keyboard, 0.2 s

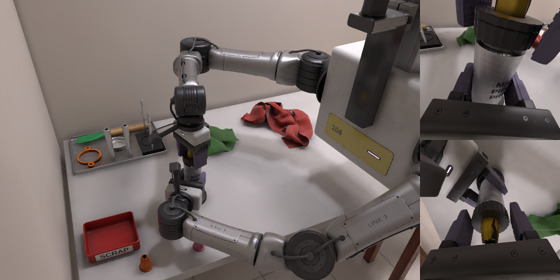R -45 585 734, 1 100 0, -64 1 77, 61. L -45 663 735, 25 7 97, 97 0 -25, 49. Base. Camera 742, 0 58 81, 100 -1 0

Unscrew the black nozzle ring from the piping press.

R> a1 e3 z7 L> x11
